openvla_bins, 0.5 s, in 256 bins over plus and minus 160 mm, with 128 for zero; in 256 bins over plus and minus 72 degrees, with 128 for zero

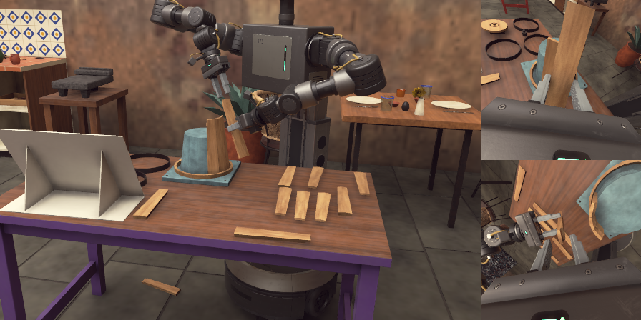R -62 -248 1632, 30 95 -4, -61 23 76, 36. L -17 -118 1621, -61 23 76, 73 -21 65, 39. Base. Camera 1380, 2 -95 -33

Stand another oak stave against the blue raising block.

133 146 127 128 128 128 84 128 128 128 128 128 128 69 128 128 128
